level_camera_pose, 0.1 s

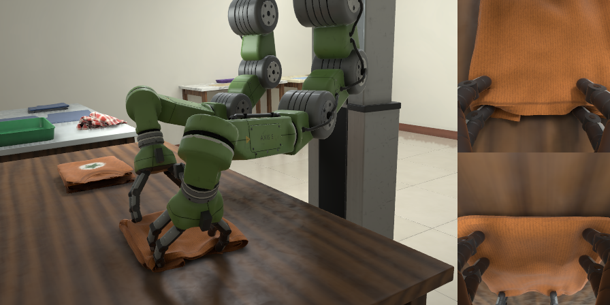R -161 346 894, 18 92 -35, 89 0 45, 114, tips 18 -65 147, 18 65 147, -18 65 147, -18 -65 147. L -93 351 721, -23 87 45, 89 0 45, 99, tips 18 58 146, 18 -58 147, -18 -57 147, -18 58 147. Base. Camera 1156, -1 24 97, 100 5 0
R460586474518592465589500545114t500500500i500500500m500500500r500500500 L477588430477587545589500545099t500500500i500500500m500500500r500500500 B500500500

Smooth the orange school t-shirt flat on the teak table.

R459586474518592465589500545115 L477588430478586545589500545099i500500499r500499500
